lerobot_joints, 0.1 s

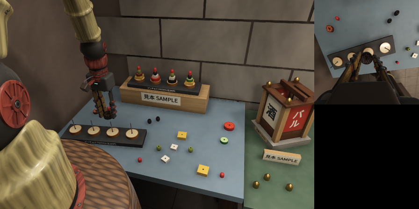R joints -22 31 37 91 0 20 24, 528 198 133, 1 1 -100, -5 -100 -1, 40. Torso joints 416. Base. Camera -76 -282 685, 75 32 -58, 36 -93 -5
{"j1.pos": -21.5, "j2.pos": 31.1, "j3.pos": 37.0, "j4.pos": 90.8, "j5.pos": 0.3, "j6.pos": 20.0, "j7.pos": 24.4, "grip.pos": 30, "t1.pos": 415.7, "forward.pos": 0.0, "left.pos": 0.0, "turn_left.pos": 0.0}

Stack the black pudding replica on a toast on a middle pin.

{"j1.pos": -21.2, "j2.pos": 31.0, "j3.pos": 37.6, "j4.pos": 91.5, "j5.pos": -0.1, "j6.pos": 19.2, "j7.pos": 24.4, "grip.pos": 28, "t1.pos": 415.7, "forward.pos": 0.2, "left.pos": 0.0, "turn_left.pos": 0.0}
